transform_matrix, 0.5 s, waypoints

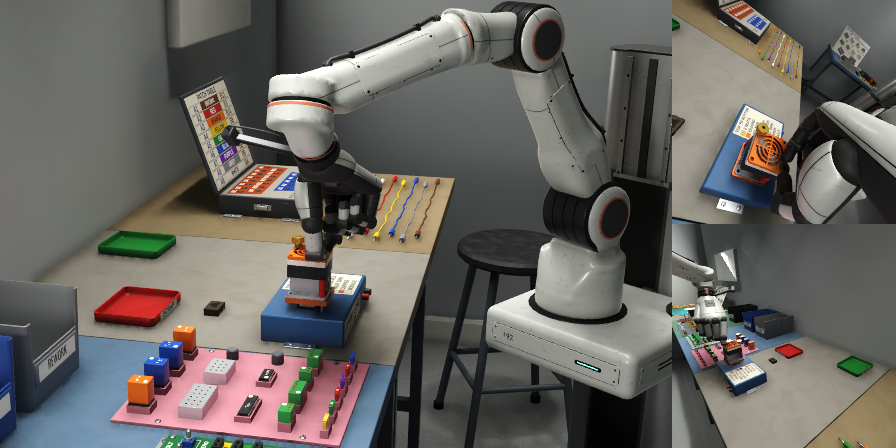R 534 -152 952, 0 0 -100, -91 -41 0, 5, tips 21 47 154, 26 85 156, 9 62 90, -14 59 81, -32 59 73. Base. Camera 1482 868 1434, -66 -69 -29, -73 69 1
matrix: 0.408 -0.913 -0.004 0.534 -0.913 -0.408 0.002 -0.152 -0.004 0.003 -1.000 0.952; gripper: 0.005; thumb: 0.021 0.047 0.154; index: 0.026 0.085 0.156; middle: 0.009 0.062 0.090; ring: -0.014 0.059 0.081; little: -0.032 0.059 0.073
base: 0.000 0.000 0.000

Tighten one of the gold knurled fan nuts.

matrix: 0.983 -0.181 -0.005 0.532 -0.181 -0.984 0.003 -0.154 -0.006 -0.002 -1.000 0.952; gripper: 0.008; thumb: 0.023 0.046 0.154; index: 0.026 0.088 0.156; middle: 0.009 0.062 0.097; ring: -0.014 0.058 0.086; little: -0.031 0.058 0.078
